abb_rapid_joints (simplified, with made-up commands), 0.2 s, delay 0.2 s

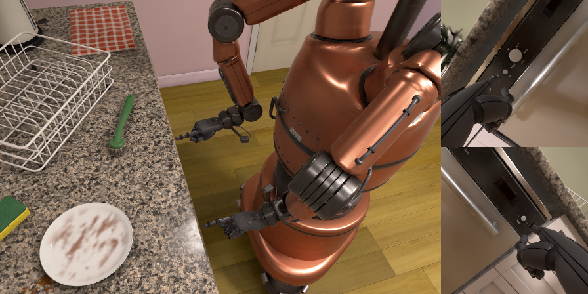R joints 19 105 -13 95 -14 -90 -14, 410 -153 621, 50 3 -87, 87 4 50, 0, tips 22 70 73, 23 121 81, 5 30 61, -8 28 56. L joints 34 103 -5 98 -22 -90 -24, 393 180 622, 50 2 -87, -87 -5 -50, 0, tips 22 -70 73, 23 -120 81, 5 -30 61, -8 -28 57. Torso joints 172. Camera 571 567 1477, -21 -61 -76, -96 26 7
T_ROB_R: MoveAbsJ [19.3,105.2,-12.9,95.2,-14.1,-90.3,-13.7], v10, fine, tool0;
T_ROB_R: g_MoveTo 0.0;
T_ROB_R: Set_thumb [21.8,70.3,73.3];
T_ROB_R: Set_index [22.6,120.9,81.3];
T_ROB_R: Set_middle [4.6,30.1,60.6];
T_ROB_R: Set_ring [-8.0,27.7,56.5];
T_ROB_L: MoveAbsJ [34.0,103.2,-5.1,97.5,-22.0,-90.5,-24.4], v10, fine, tool0;
T_ROB_L: g_MoveTo 0.0;
T_ROB_L: Set_thumb [22.0,-70.4,73.3];
T_ROB_L: Set_index [22.6,-120.5,80.8];
T_ROB_L: Set_middle [4.7,-29.8,60.9];
T_ROB_L: Set_ring [-8.2,-27.8,56.7];
Set_torso [171.5];

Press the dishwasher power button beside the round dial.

T_ROB_R: MoveAbsJ [19.3,105.1,-12.9,95.4,-14.1,-90.2,-13.7], v10, fine, tool0;
T_ROB_R: Set_thumb [21.8,70.2,73.3];
T_ROB_R: Set_index [22.8,121.8,80.0];
T_ROB_R: Set_middle [4.6,30.4,60.2];
T_ROB_R: Set_ring [-8.2,28.0,56.2];
T_ROB_L: MoveAbsJ [33.4,102.8,-4.3,96.7,-21.3,-88.9,-24.5], v60, fine, tool0;
T_ROB_L: Set_thumb [22.3,-70.2,73.3];
T_ROB_L: Set_index [22.6,-120.7,80.5];
T_ROB_L: Set_middle [4.7,-29.9,61.0];
T_ROB_L: Set_ring [-8.2,-27.9,56.7];
